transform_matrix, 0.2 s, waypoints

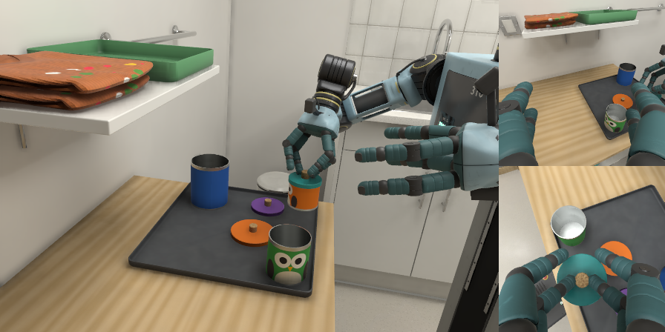R 435 8 188, 30 44 -85, 82 -58 0, 30, tips 19 -23 131, 19 23 131, -19 15 130, -19 -15 129. L 413 314 336, 79 -55 -27, -58 -81 -5, 112, tips 19 66 131, 19 -66 131, -19 -66 131, -19 66 131. Base. Camera 612 739 499, -8 -92 -39, -100 6 6
right matrix: 0.490 0.817 0.304 0.435 0.691 -0.577 0.435 0.008 0.531 -0.003 -0.847 0.188; gripper: 0.030; thumb: 0.019 -0.023 0.131; index: 0.019 0.023 0.131; middle: -0.019 0.015 0.130; ring: -0.019 -0.015 0.129
left matrix: 0.192 -0.579 0.792 0.413 -0.197 -0.814 -0.547 0.314 0.961 -0.051 -0.271 0.336; gripper: 0.112; thumb: 0.019 0.066 0.131; index: 0.019 -0.066 0.131; middle: -0.019 -0.066 0.131; ring: -0.019 0.066 0.131
base: 0.000 0.000 0.000

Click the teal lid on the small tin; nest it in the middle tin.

right matrix: 0.474 0.827 0.303 0.445 0.698 -0.563 0.444 0.053 0.537 0.001 -0.843 0.200; index: 0.019 0.023 0.132; middle: -0.019 0.003 0.125; ring: -0.019 -0.002 0.124
left matrix: 0.192 -0.580 0.792 0.413 -0.197 -0.813 -0.548 0.314 0.961 -0.051 -0.270 0.336
